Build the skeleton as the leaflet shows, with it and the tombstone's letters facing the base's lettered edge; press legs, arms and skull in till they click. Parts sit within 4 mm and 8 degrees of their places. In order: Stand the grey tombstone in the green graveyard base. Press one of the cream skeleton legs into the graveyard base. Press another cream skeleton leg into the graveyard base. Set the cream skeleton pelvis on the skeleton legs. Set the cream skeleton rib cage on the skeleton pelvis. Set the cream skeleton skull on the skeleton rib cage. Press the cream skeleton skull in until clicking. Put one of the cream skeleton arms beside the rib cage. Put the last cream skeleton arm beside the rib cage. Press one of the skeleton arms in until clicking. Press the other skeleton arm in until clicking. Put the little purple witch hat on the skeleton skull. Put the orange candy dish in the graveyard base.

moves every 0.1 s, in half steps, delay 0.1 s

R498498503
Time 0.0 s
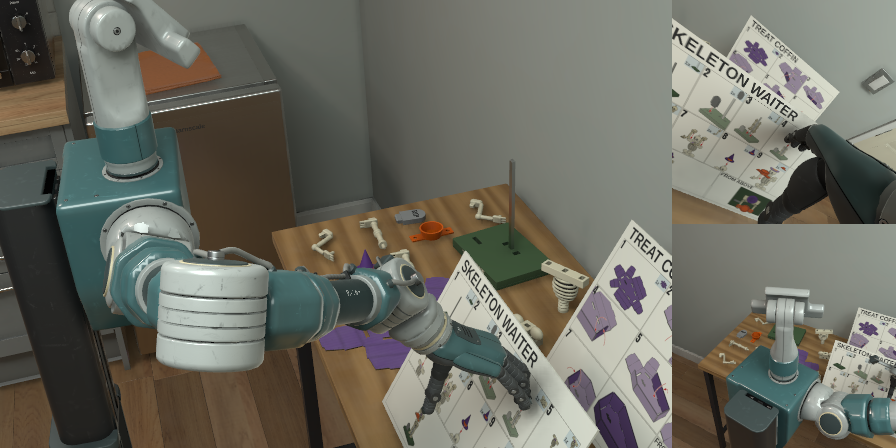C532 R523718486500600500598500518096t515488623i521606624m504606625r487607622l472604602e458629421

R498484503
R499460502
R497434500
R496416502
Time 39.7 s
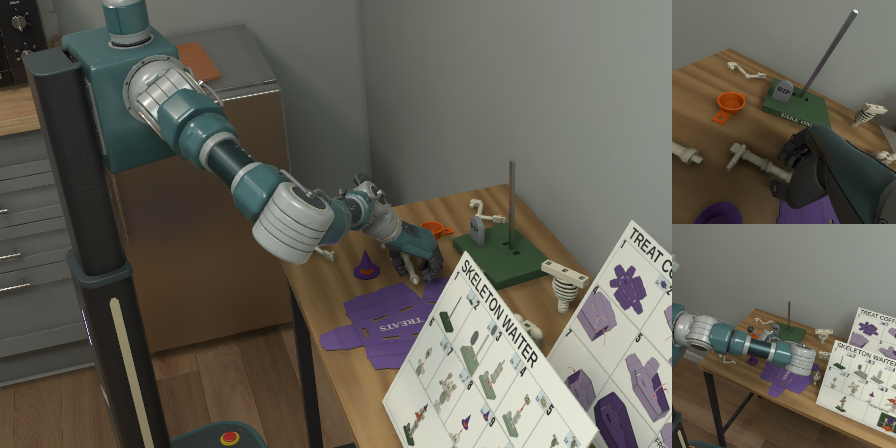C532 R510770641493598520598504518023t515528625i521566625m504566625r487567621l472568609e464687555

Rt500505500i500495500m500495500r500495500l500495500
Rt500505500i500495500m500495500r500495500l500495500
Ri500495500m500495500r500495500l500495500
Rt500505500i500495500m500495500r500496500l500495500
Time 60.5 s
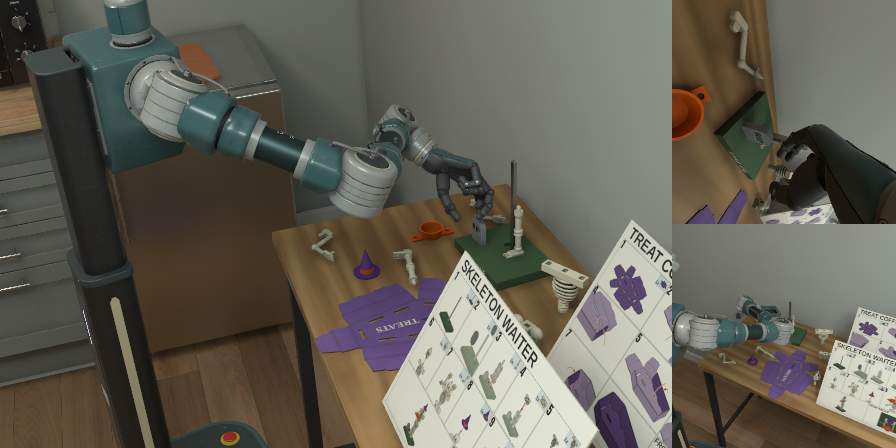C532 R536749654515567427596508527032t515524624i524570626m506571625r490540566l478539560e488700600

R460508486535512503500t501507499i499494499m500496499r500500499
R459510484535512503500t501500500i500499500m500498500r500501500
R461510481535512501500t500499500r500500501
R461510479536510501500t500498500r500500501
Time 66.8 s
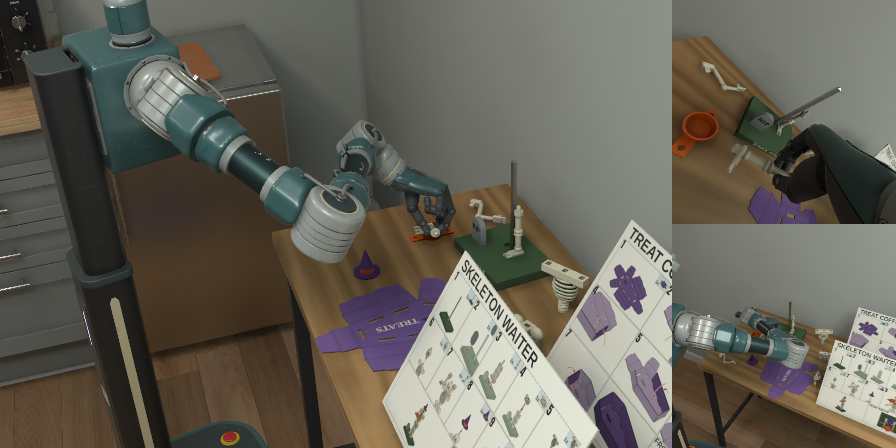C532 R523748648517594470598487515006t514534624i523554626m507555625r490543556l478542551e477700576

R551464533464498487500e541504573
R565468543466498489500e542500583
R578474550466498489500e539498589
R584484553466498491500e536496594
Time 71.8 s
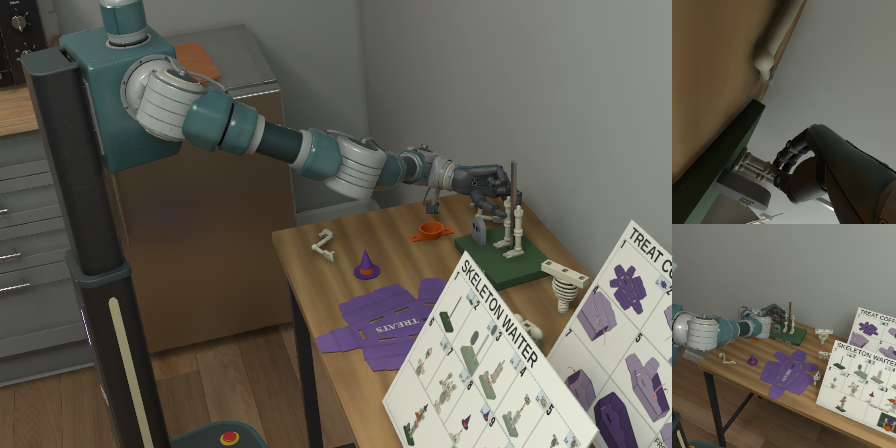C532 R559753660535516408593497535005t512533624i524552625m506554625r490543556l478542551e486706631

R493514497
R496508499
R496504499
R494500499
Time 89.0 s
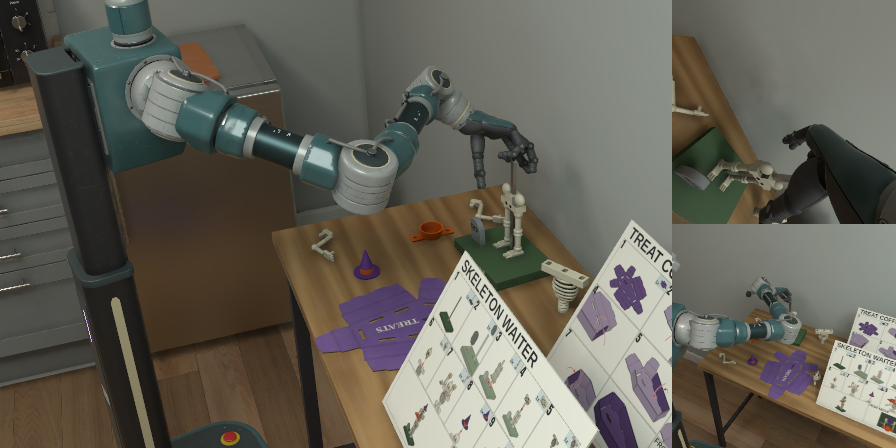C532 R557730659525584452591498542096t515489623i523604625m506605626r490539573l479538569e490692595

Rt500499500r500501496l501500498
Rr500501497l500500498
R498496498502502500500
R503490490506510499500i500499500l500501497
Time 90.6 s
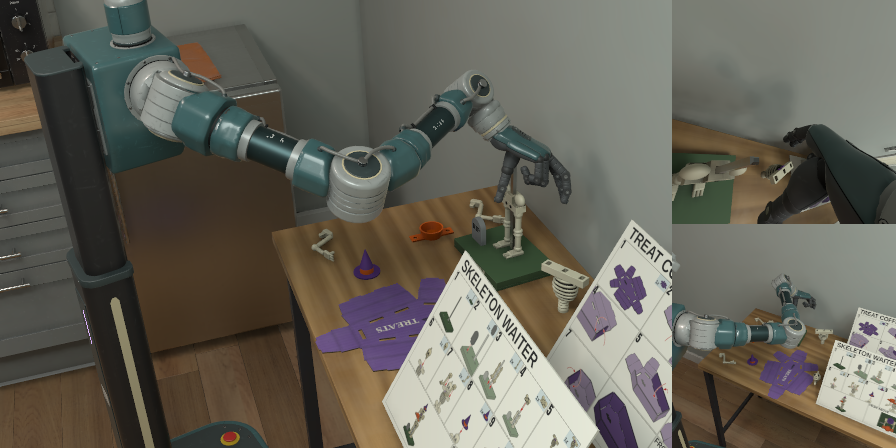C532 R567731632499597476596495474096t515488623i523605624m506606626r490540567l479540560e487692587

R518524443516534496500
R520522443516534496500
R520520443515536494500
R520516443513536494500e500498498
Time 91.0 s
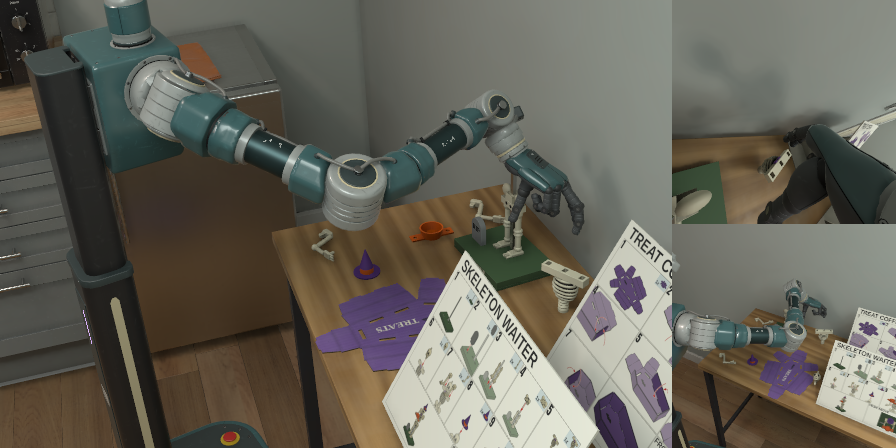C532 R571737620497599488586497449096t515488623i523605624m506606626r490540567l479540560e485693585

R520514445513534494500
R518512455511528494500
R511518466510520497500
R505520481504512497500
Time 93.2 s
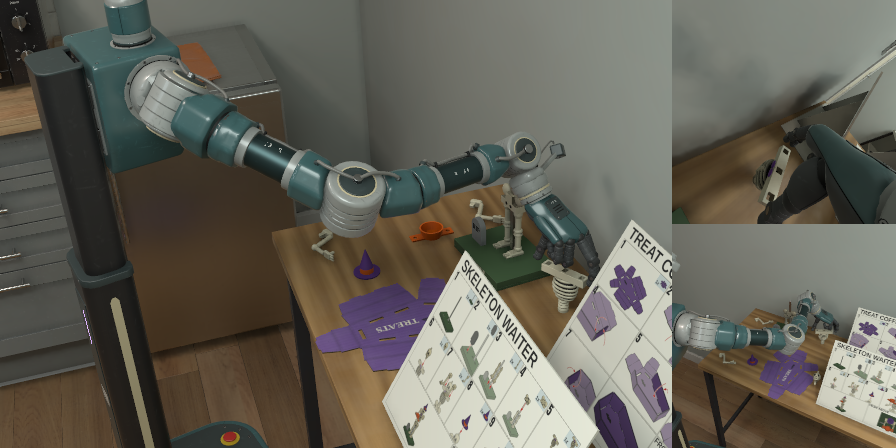C532 R577752607499600500569500428096t515488623i523605624m506606626r490540567l479540560e484697587

R496508501
hold
hold
Rt500505501i500491501m500495500
hold
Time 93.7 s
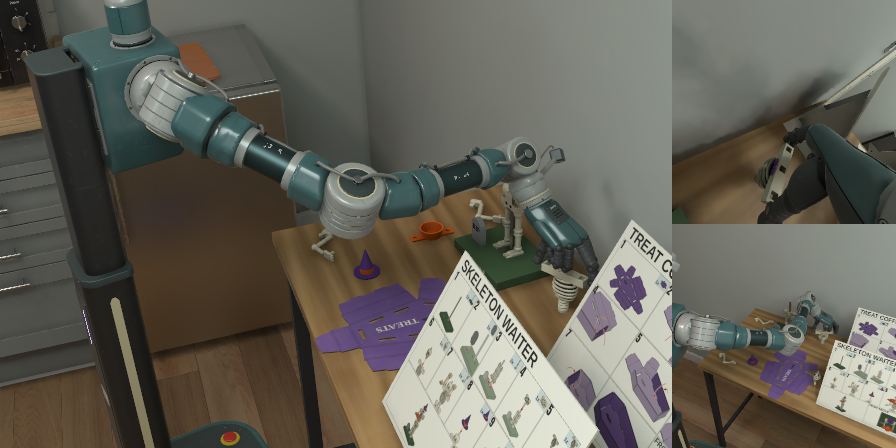C532 R577753607499600500569500428096t515489623i523603625m506605626r490540567l479540560e484698587

Ri500493501
Rt500507500i500494500m500496499
Rt500502500i500499500m500496499
Rm500495500
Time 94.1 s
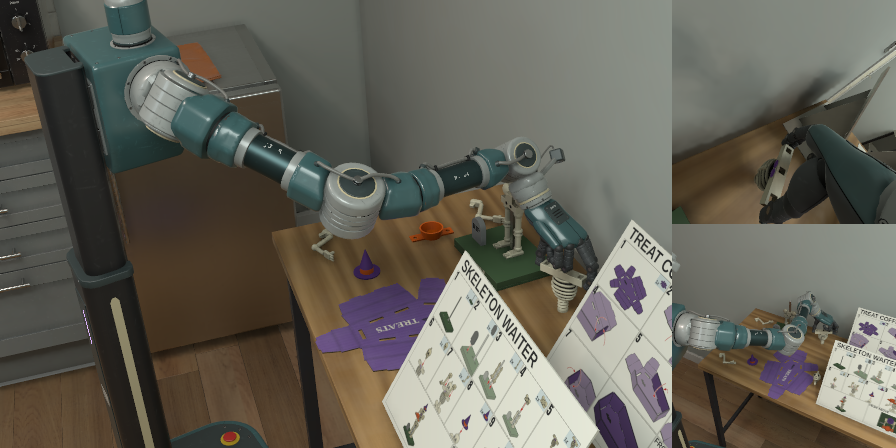C532 R577753607499600500569500428089t515494624i524596625m506599625r490540567l479540560e484698587

Rt500500501m500494501
Rm500494501
Rt500504501i500498500m500499500
Rt500517502i500493501m500496500r500500498l500500499
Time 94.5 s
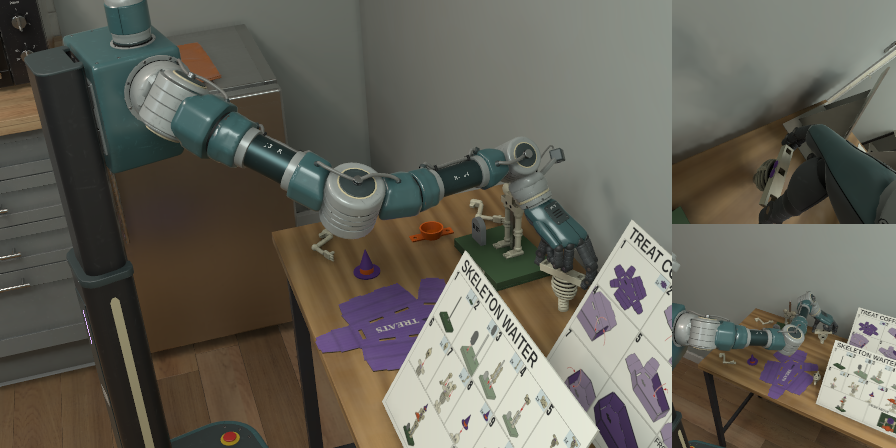C532 R577753607499600500569500428089t515492624i523596625m506595625r490540567l479540560e484698587

Rt500528502i500488502m500491500r500500497l500500497
Rt501534500i499483501m500485499r500500497l501500497
Rt501531500i499482501m500484499r500500497
Rm500483499r500500497l501501498
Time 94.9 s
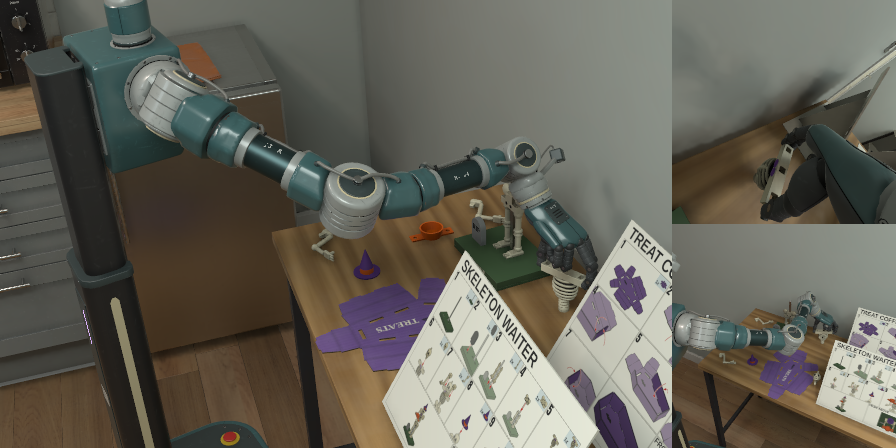C532 R577753607499600500569500428084t515497625i524596625m507596625r490540563l479540556e484698587

Rr500500497l500500498
Rr500500497l500500498
Rr500500497l500500498
hold
Rm499484499r500501497l500501498
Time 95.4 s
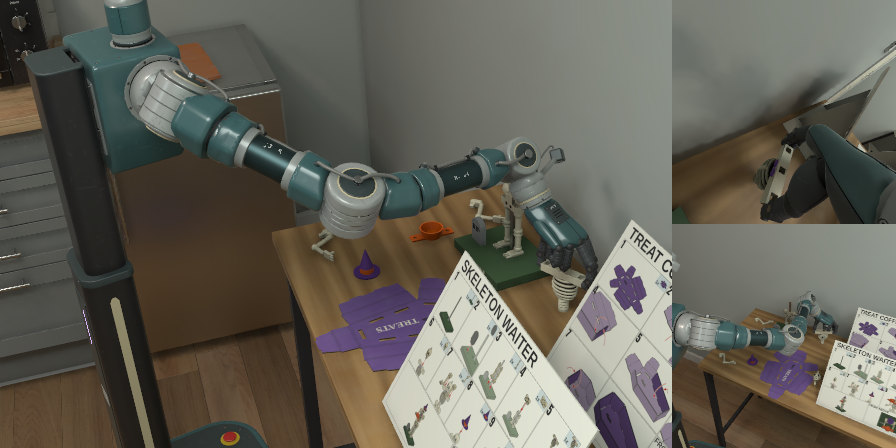C532 R577753607499600500569500428084t515496624i524596625m507596625r490540559l479540553e484698587

R496482503500498500500
R497456505500496500500
R495440509500488500500r500501499l500501499
R490446518500474500500
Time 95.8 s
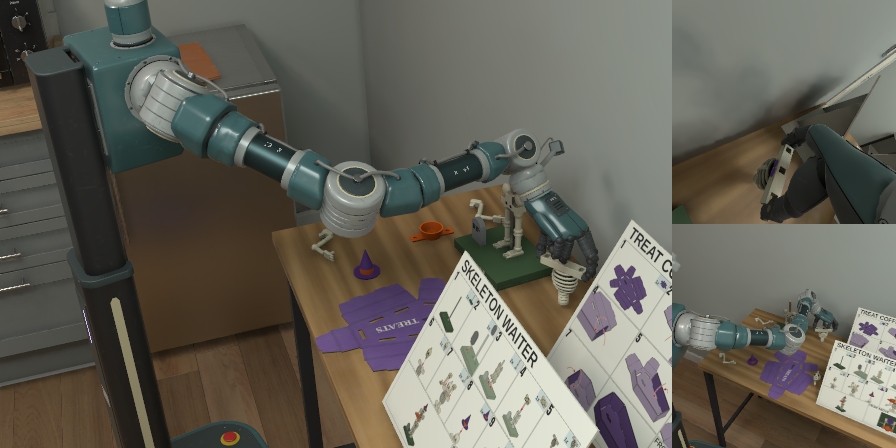C532 R577746608499600500572500431084t515496624i524596625m506596625r490541557l478541552e484695585

R487458522500464502500
R487466524502460502500t502531501r499501499l500500499e492482471
R487466524502460502500e492480471
R487466524502460500500
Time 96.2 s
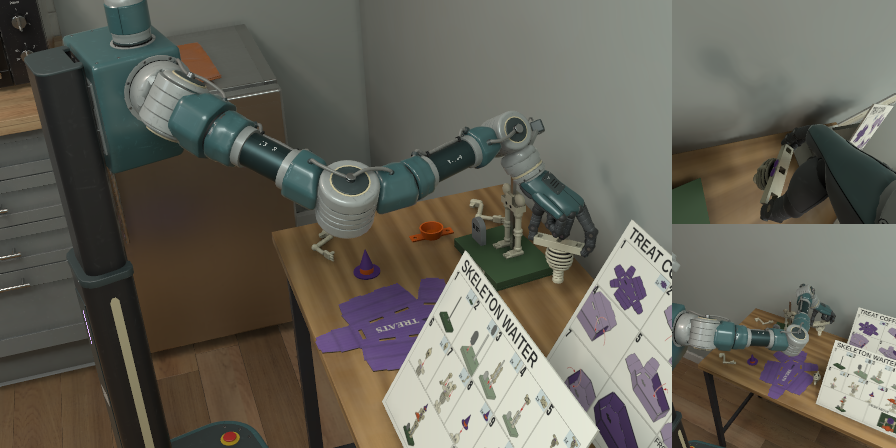C532 R574739613498600500588502453085t515496624i524595625m506596625r490542556l478542551e482692578

R487466524502462500500
R487468524500462500500
R489468524500460500500
R489468524502460502500
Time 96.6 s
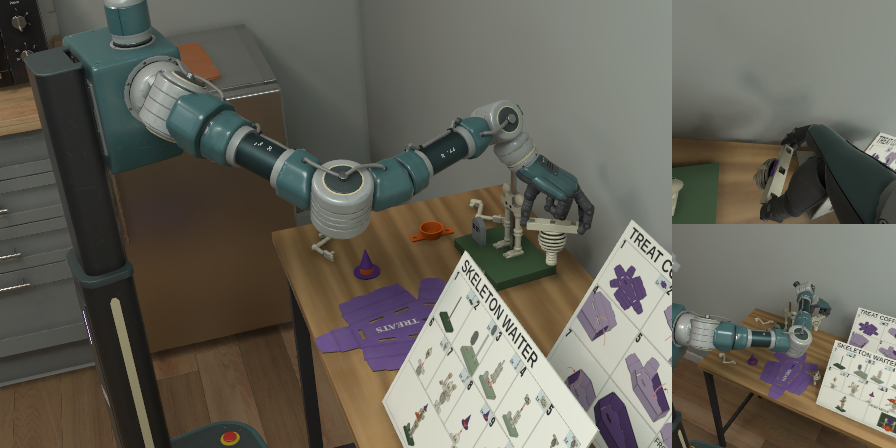C532 R572732618498600500598502481085t515496625i524595625m506596625r490542556l478542551e480689574

R489468524502462502500
R489470524502462500500
R491472521500460500500
R491474521500460500500
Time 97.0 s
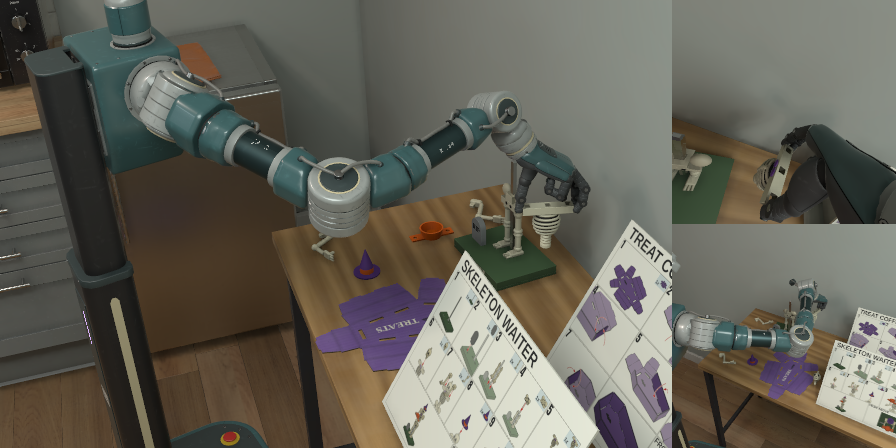C532 R571726623497600500599503510085t515496625i524595625m506596625r490542556l478542551e480687572

R491474521502462500500
R491474521502462500500
R493474519502460500500
R493476521502460500500
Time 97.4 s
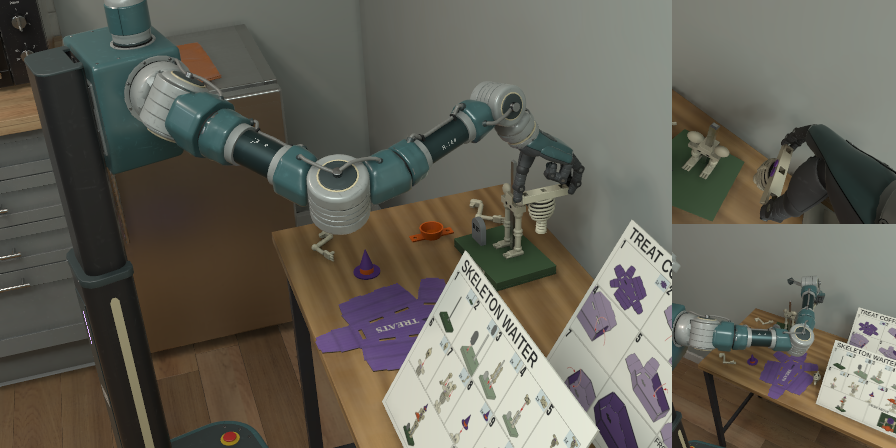C532 R570721627497600500592503538085t515496625i524595625m506596625r490542556l478542551e480686572

R493478521502460500500
R495478519500462500500
R494478517500462498500
R495480519502460498500
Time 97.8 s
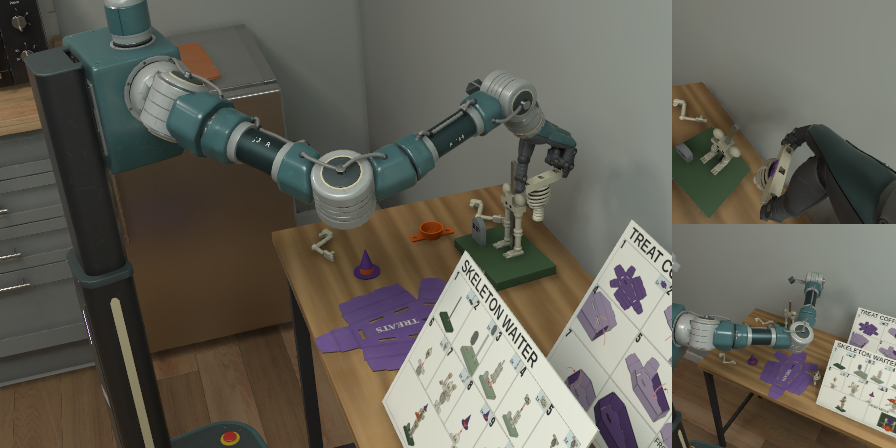C532 R569717631497600500578502563085t515496625i524595625m506596625r490542556l478542551e483685575

R495480519502460500500
R493478519502462500500
R493476521500462498500
R491476521500460498500
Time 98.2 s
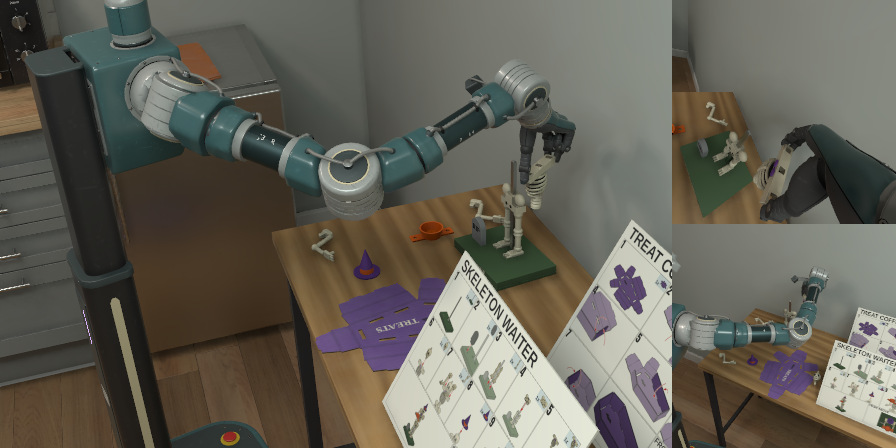C532 R569712635498600501556501583085t515496625i524595625m506596625r490542556l478542551e486684581

R489474522500460500500e519484536
R489472524500460498500e521476535
R487470524500462498500e522478539
R486468526500462498500
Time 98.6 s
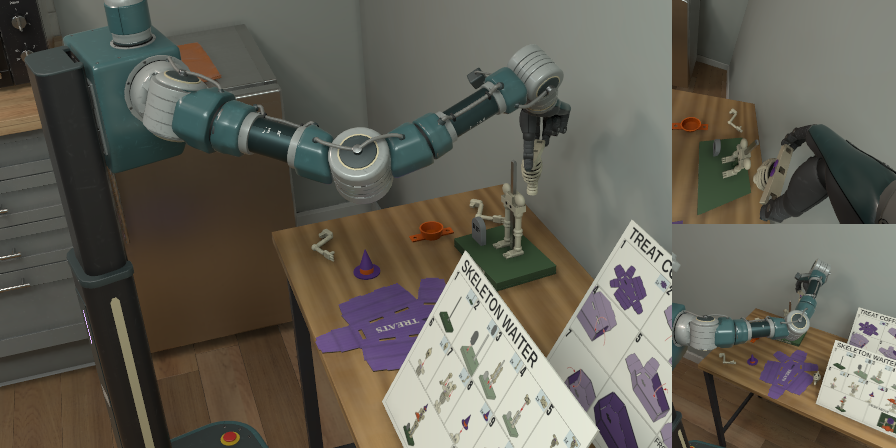C532 R567707640499600500529500596085t515496625i524595625m506596625r490542556l478542551e490680588

R486466526500462498500t501531500r500501500
R484466529500460498500
R482464529500460498500
R480462529498462498500
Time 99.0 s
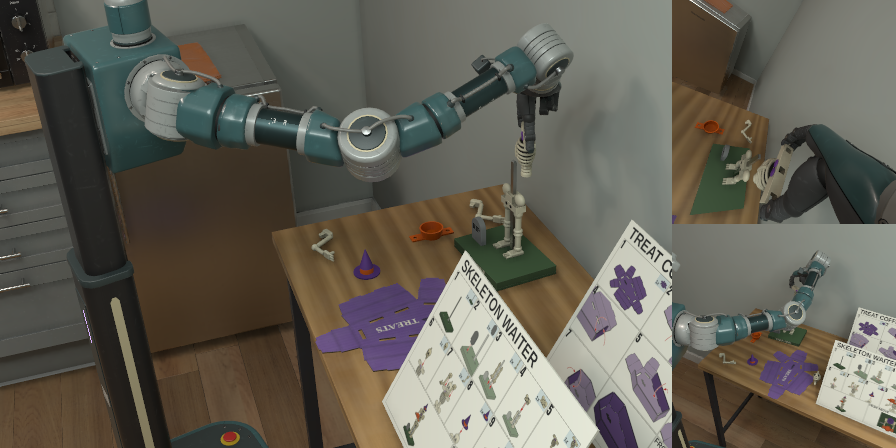C532 R565700646500600500500500600084t515496624i524595625m506596625r490543556l478542551e494675597

R480462529498462498500
R480464531500462498500
R482470527500466498500
R485482522500472498500
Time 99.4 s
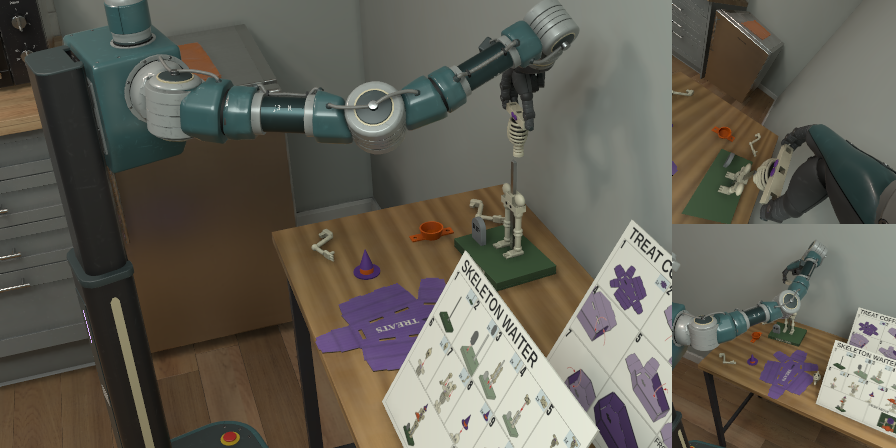C532 R562693652502600500473501596084t515496624i524595625m506596625r490543556l478542551e497668607

R488498514500480498500
R491514507498490498500
R492520503498496500500
R494518501
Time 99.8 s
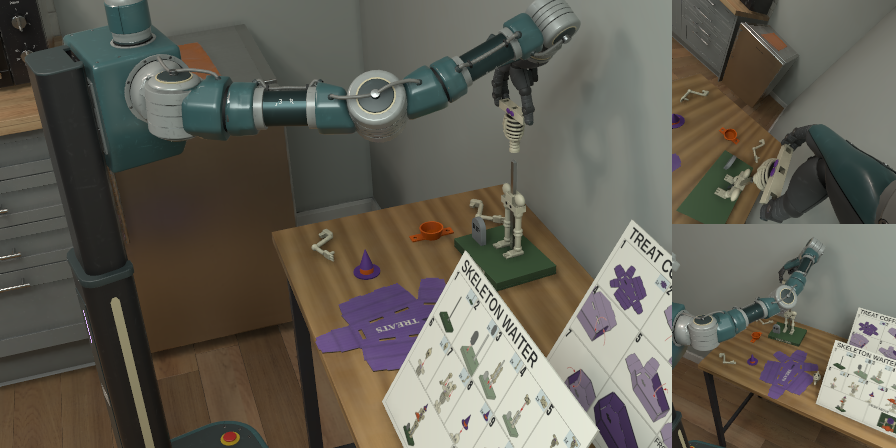C532 R561694654502600499464502593084t515496624i524595625m506596625r490543556l478542551e497668610

R494510501
hold
hold
hold
hold
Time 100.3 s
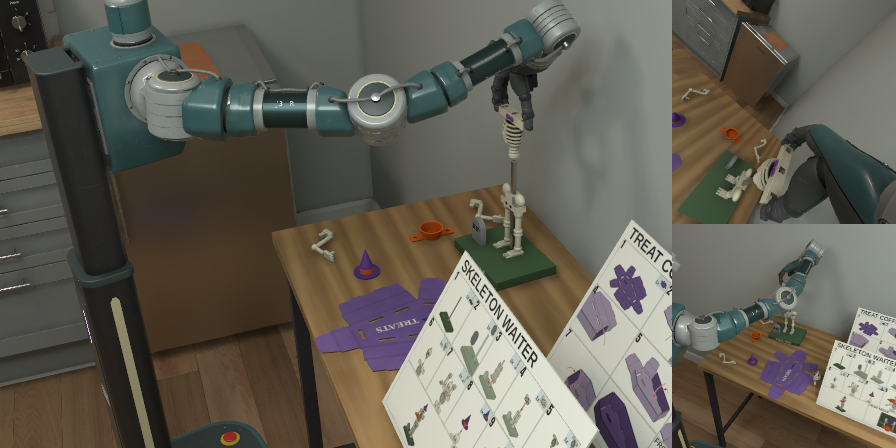C532 R560696654502600499464501593084t515496624i524595625m506596625r490543556l478542551e497669610

hold
hold
Rt500530501i498482501m501484499
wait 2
R494506501502500498500
R494514501
R494516499
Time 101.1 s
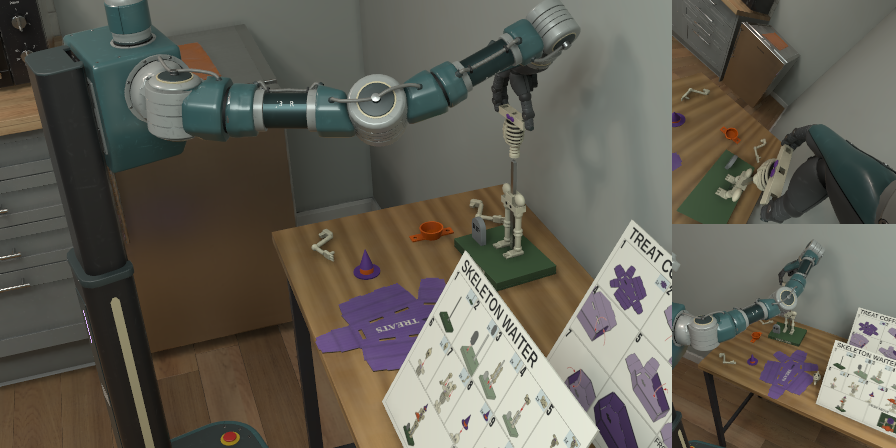C532 R560697654503600500464501593085t514496624i523595625m507595626r490543556l478542551e497670609

R494516501
R494522501
R496532501
R496546501
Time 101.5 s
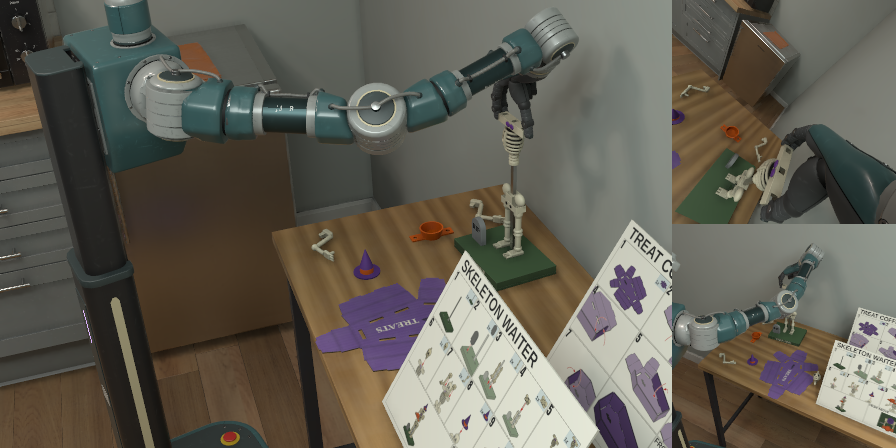C532 R560702654503600500464501593085t514496624i523595626m507595626r490543556l478542551e496674608

R496554501t502531501m499485499
R496546501
R496532501
R494524501
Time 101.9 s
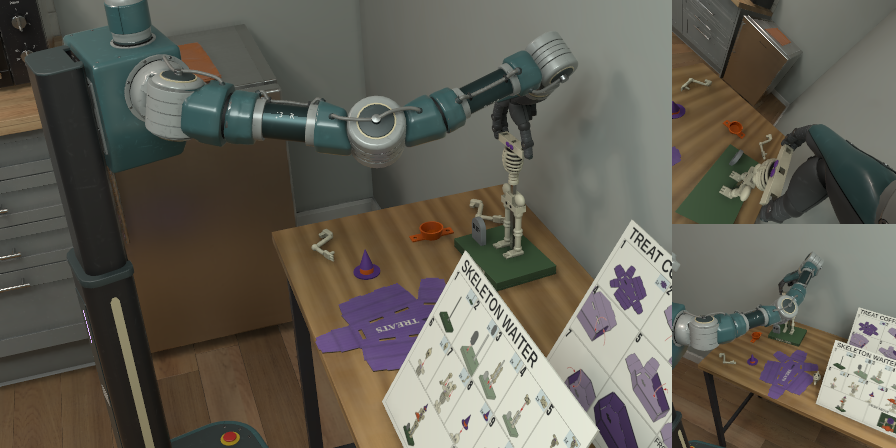C532 R560712654503600500464501593085t515496624i523595625m506595626r490543556l478542551e496679607

R496522501
R496514503
R494510503
hold
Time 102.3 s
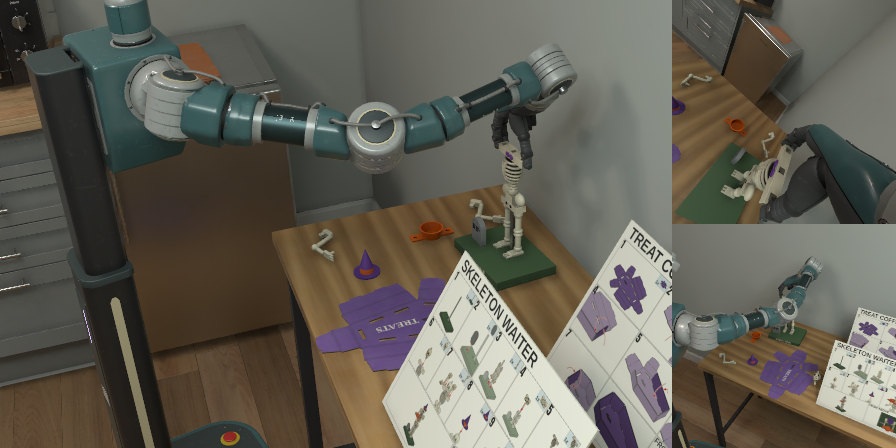C532 R560716654503600500464501593085t516495624i523595625m506595626r490543556l478542551e495681607

R496502501
hold
hold
hold
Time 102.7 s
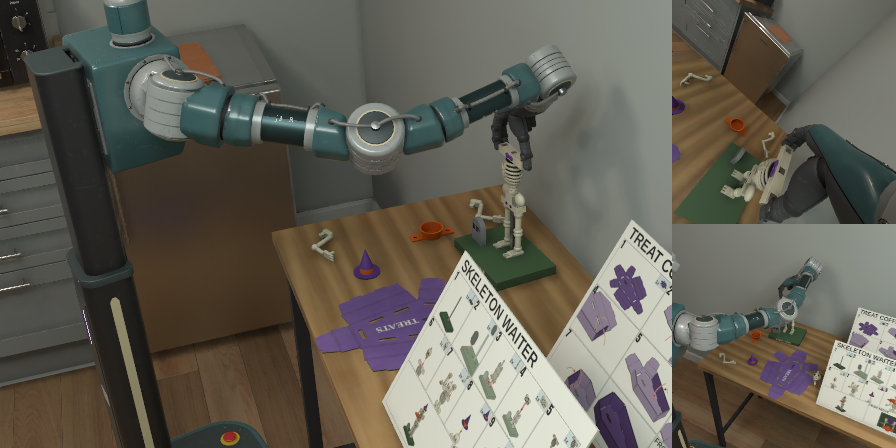C532 R560716654503600500464501593085t516495624i523595625m506595626r490543556l478542551e495680607

Rt500516502i500491501m500493500
Rt500499500i500499500m500499500
Ri500501500m500501500
Rt500499500i500502500m500502500
Rt500499500i500502500m500502500
Rt500499500i500503500m500503500
Rt500495499i500506500m500507500r500498503l501499503
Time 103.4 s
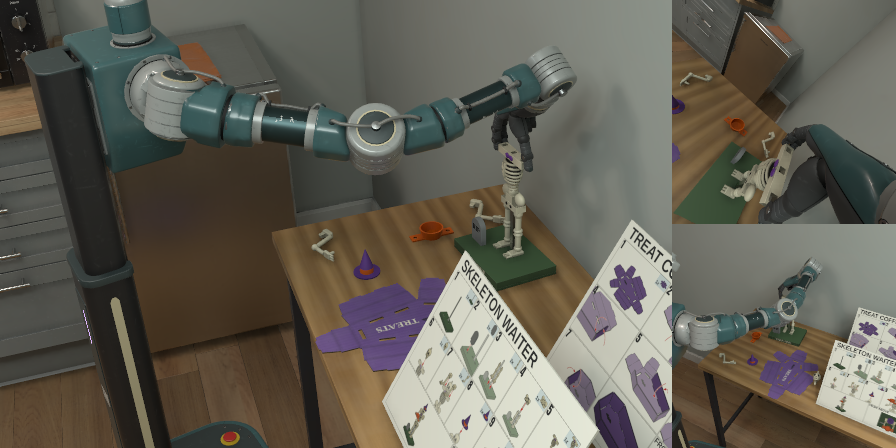C532 R560717654503600500464501593091t516492624i523598625m506597626r490543556l478542551e495681607

Ri500506500m500507500r500497504
Rt499498500r500498506l501498506
hold
Ri500501500
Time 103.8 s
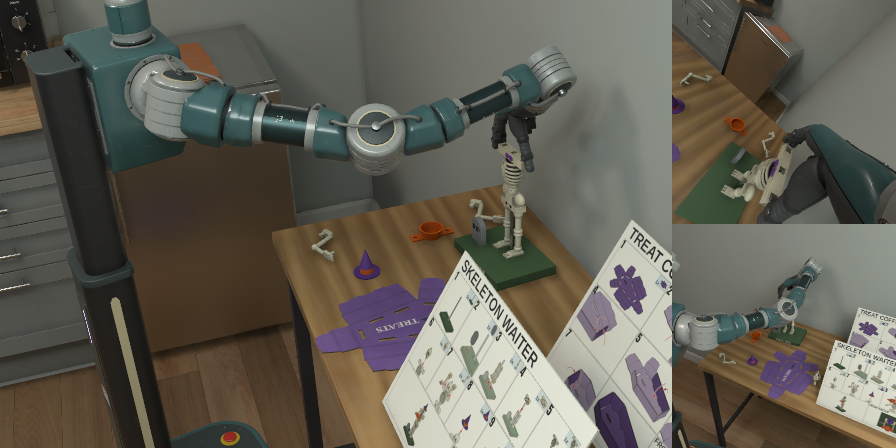C532 R560717654503600500464501593096t515487623i523604625m506604626r490540561l479540555e495681607

Rr500500502l500500502
Rr500500502l500500502
Rr500500502
Rr500500502
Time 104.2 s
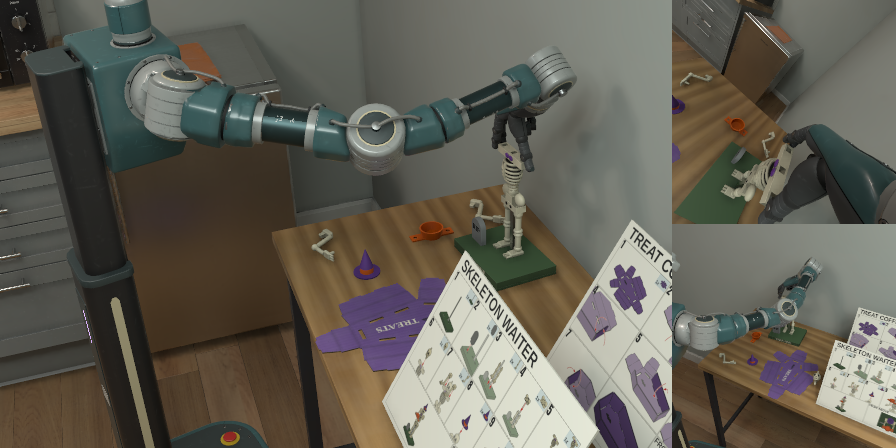C532 R560717654503600500464501593096t515488623i523604625m506605626r490540565l478539559e495681607

Rl501500501
hold
R494484501r500500501
R492460501e506474499
R492446499500506498500t500508501i500495500m500495499
R489450493500516498500t500514501i500489500m500490499
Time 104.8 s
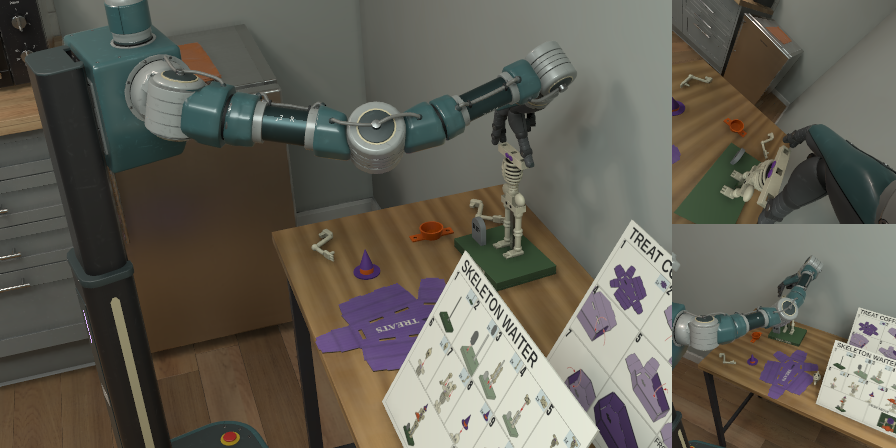C532 R560711654503600500464501593096t515489623i523604625m506605626r490540566l479539559e495678605

R488468486498524498500t500514501i500490500m500488500
R489488481495532497500m500487501
R489500479495538497500t500503499i500493499m500487501
R489502479497538496500t500502498i500489500m500489500
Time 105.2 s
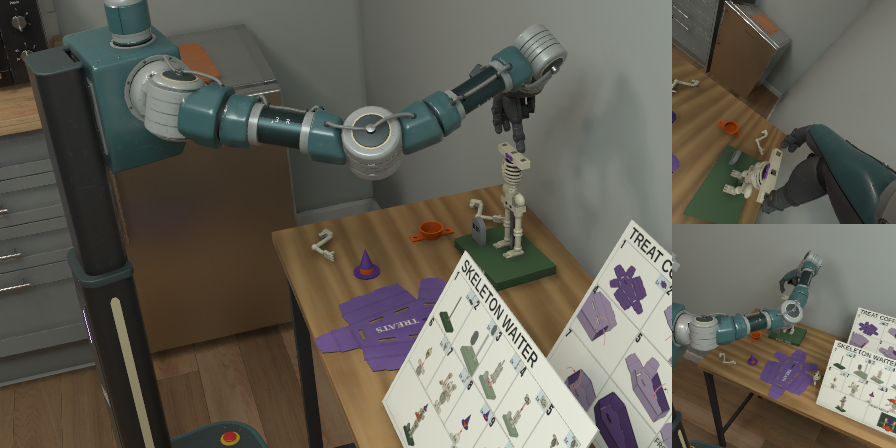C532 R559706650505600497483504599071t515505626i523592626m506590626r490540566l479539559e492680594

R489500479497538496500t500507500i500490500m500495500
R489502479495538497500t500509500i500495500m500497500
R489502479495538497500t500504500i500498500
R491502479495538497500t500502500
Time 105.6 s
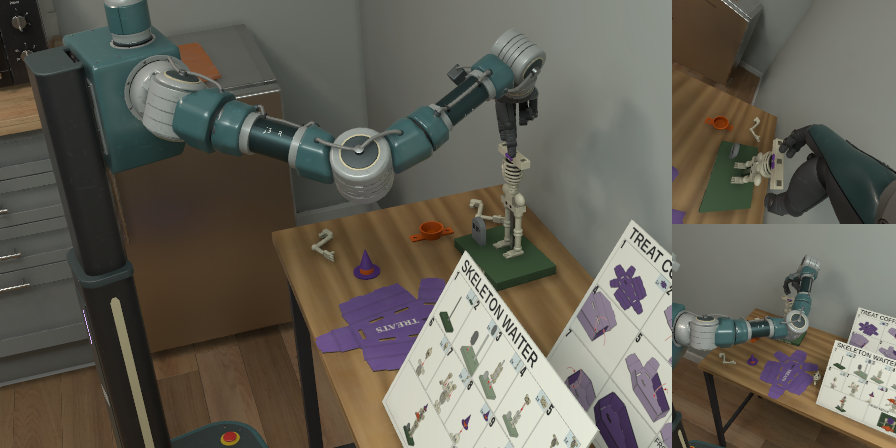C532 R557707645506600492512507599056t515511625i523581625m506582626r490540566l479539559e488683584

R491502479495540497500t500502500i500497500m500497500
R491502479495538497500t500511499i500493500m500494499r500500498l500500498
R489502479495538497500t500501500i500499500m500499500r500499500l500499500
R491502479495538497500t500499500i500502500m500502500r500500501l500500501
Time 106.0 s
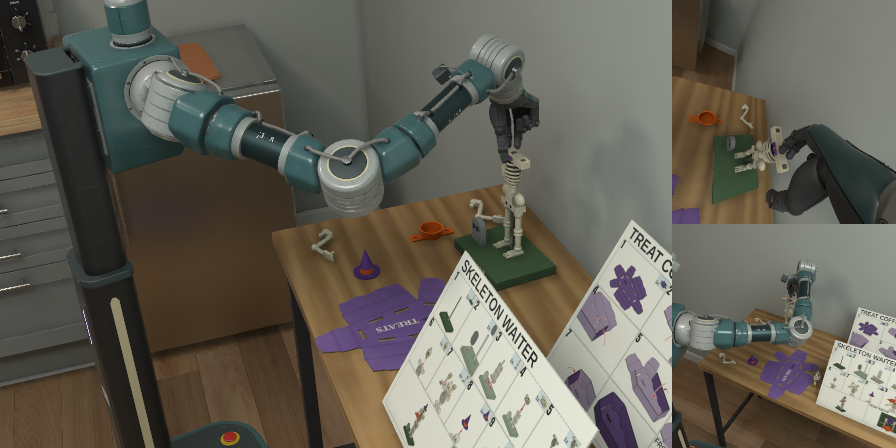C532 R556708640506599487540509591045t515517624i523577626m506577625r490540565l479539559e484683576

R491502479495538497500r500500501l500500501
R491504479495538497500
R489506477495538497500
R489506477495538497500
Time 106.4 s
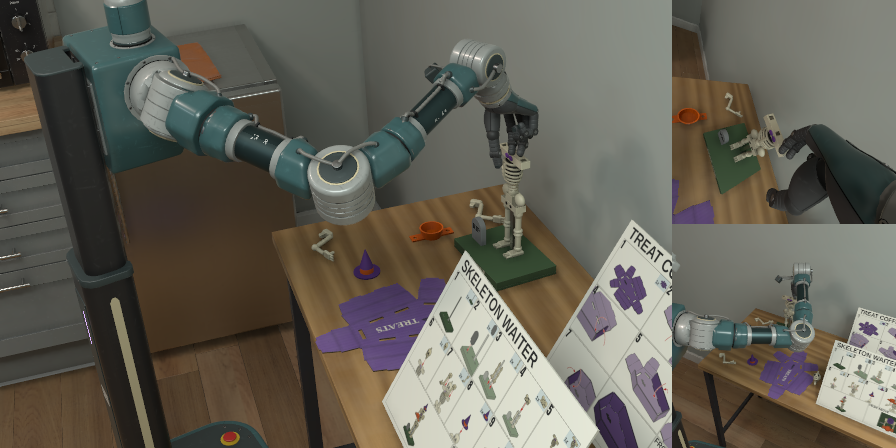C532 R554709636504598483564511576052t515513625i523580626m506580625r490540566l479539560e480682571

R488508475495538497500
R486512474495538497500
R486514472495540497500
R486518472496540499500
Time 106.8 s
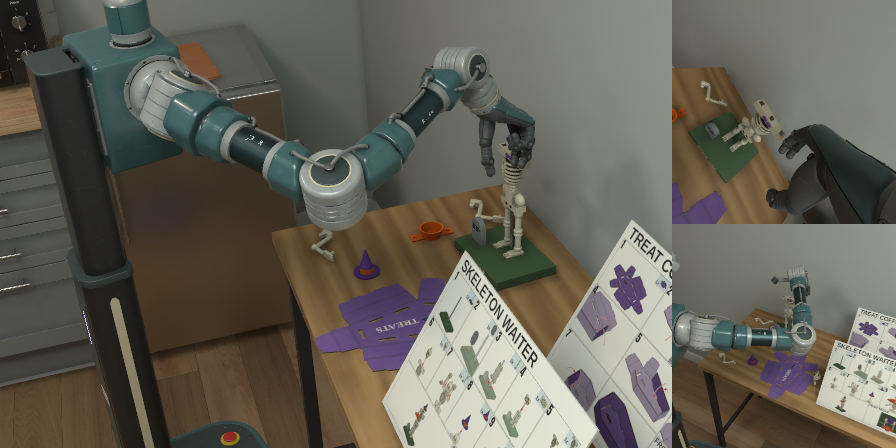C532 R552711630501598479583511554052t515513625i523580626m506580625r490540566l478539560e477681567

R484520470496538499500
R483524468496538499500
R481526466496538499500e488494484
R481528464496538499500
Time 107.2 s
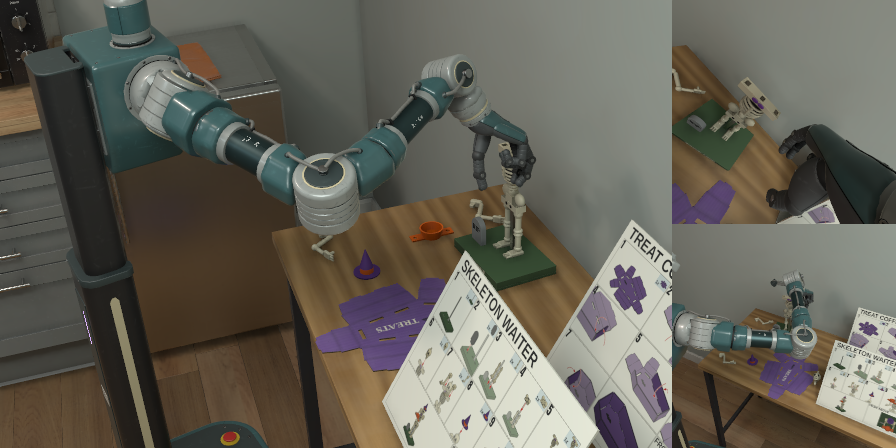C532 R549716623495597477595511528052t515513625i523580626m506580625r490540566l478539560e475681564

R479532463496538499500
R478536461496538499500
R478536461494538499500
R476538461494538499500
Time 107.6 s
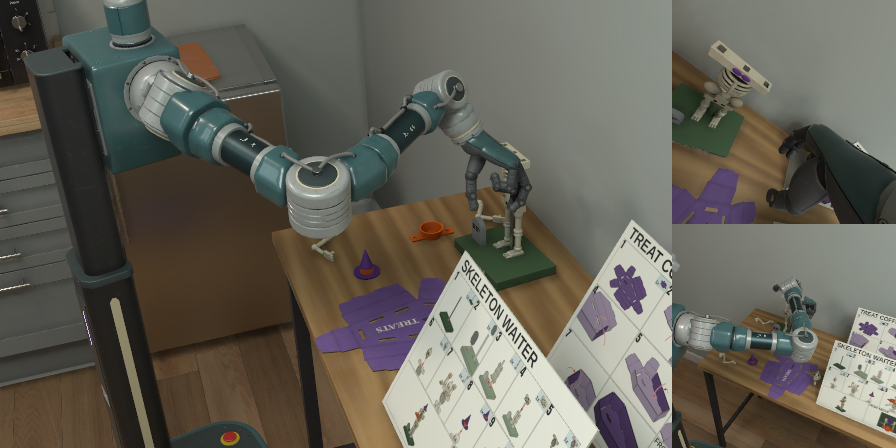C532 R545723614490597476599511500052t515513625i523580626m506580625r490540566l478539560e472681561

R476538459496538499500
R476538457496538499500
R476540457494538501500
R478540457494538501500
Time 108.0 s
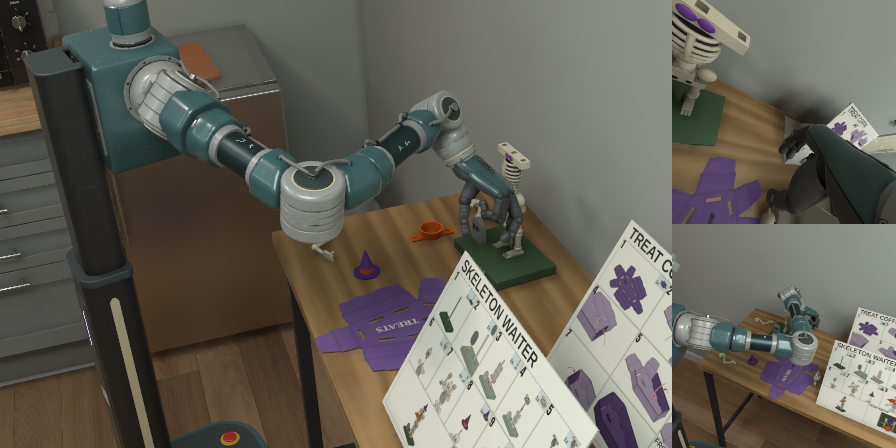C532 R540732605483596476595509471052t515513625i523580626m506580625r490540566l478539560e470682559

R478540457494538501500
R475540455492538501500
R475538453492538501500
R475538451492538501500
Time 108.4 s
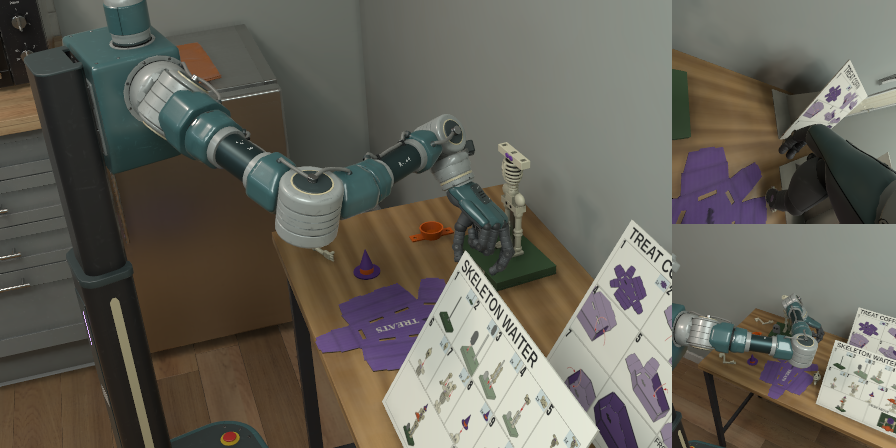C532 R536741595476594477583508445052t515513625i523580626m506580625r490540566l478539560e469683558

R475540449492538501500
R475540451490538501500
R473540451490538501500
R475538451490536501500
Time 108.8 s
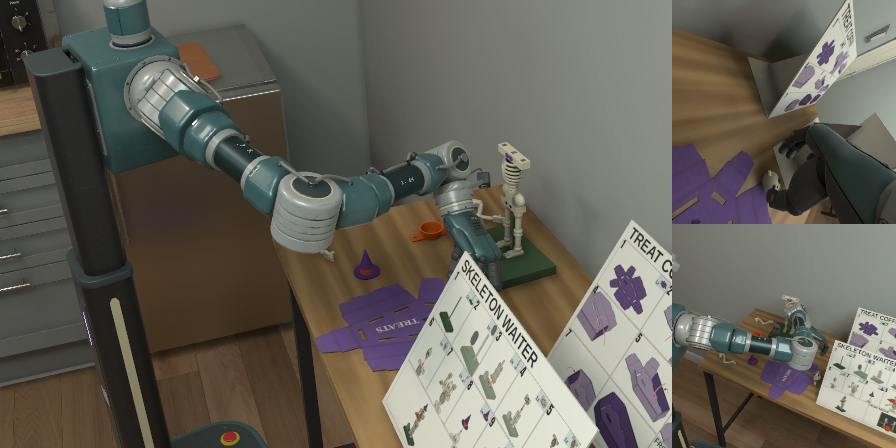C532 R530750584469593480564505424052t515513625i523580626m506580625r490540566l478539560e468686558

R475536455492532501500
R477534463494526501500
R482530474496516501500
R486524486498508500500
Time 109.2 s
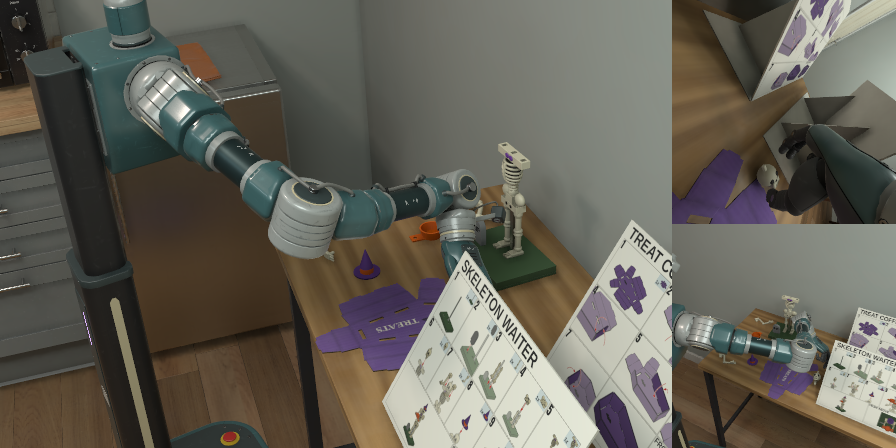C532 R526758575464592482546501411052t515513625i523580626m506580625r490540566l478539560e467688558

R489518493
R492514497
R494508499
R496502501500500500500
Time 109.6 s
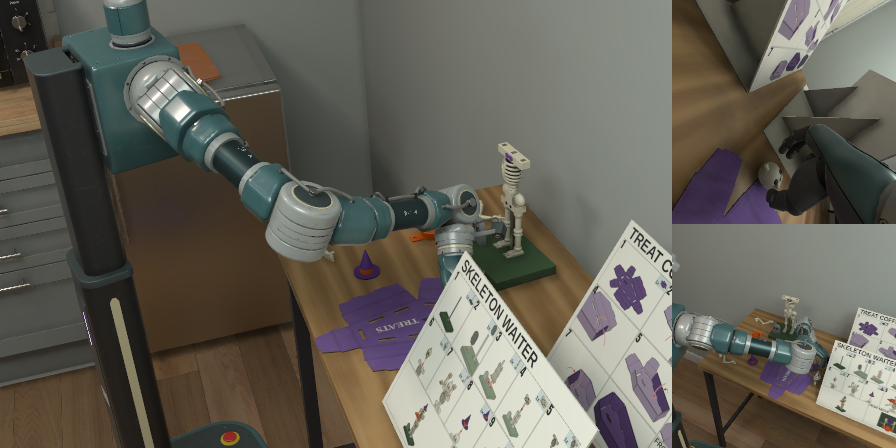C532 R524762574463591482544500410052t515513625i523580626m506580625r490540566l478539560e467688558

hold
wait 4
R498498502
R500498502
hold
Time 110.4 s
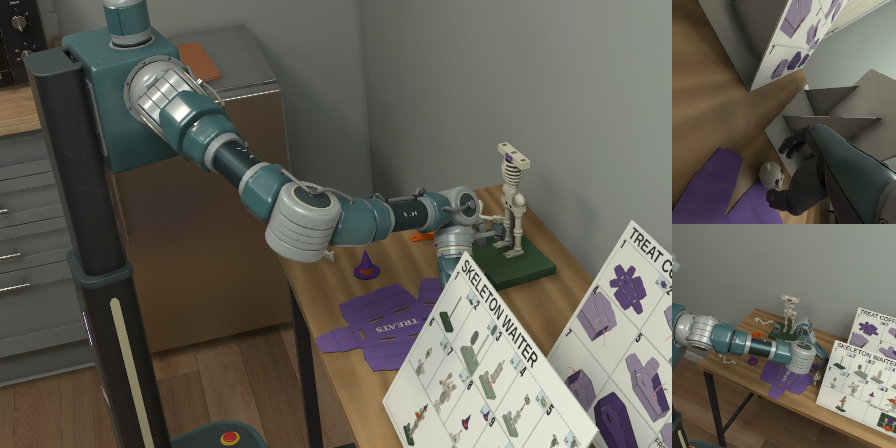C532 R524762574463591483544501410052t515513625i523580626m506580625r490540566l478539560e467689558

hold
R498498500
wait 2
R494508499
R490518497498500500500
